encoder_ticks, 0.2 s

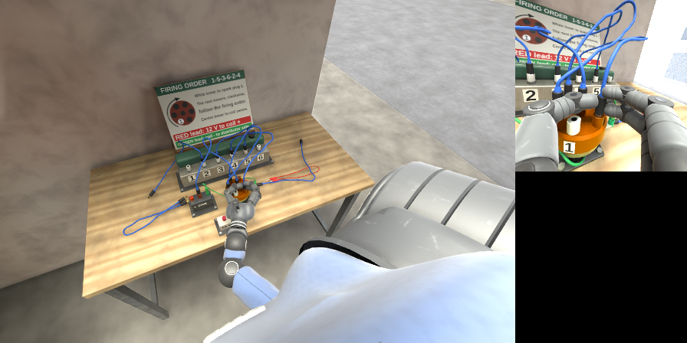R joints -18 1 -15 111 57 2 80, 604 -368 129, 74 -68 0, -67 -73 9, 5, tips 0 -15 158, 15 10 159, -15 15 160. Torso joints 938. Base. Head -38 50. Camera 112 -52 900, 51 -40 -76, -62 -78 0
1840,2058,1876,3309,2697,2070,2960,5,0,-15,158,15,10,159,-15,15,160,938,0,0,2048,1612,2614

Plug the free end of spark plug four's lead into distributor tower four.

1841,2058,1879,3297,2695,2074,2969,0,0,2,147,15,-4,151,-15,-1,152,938,0,0,2048,1612,2614
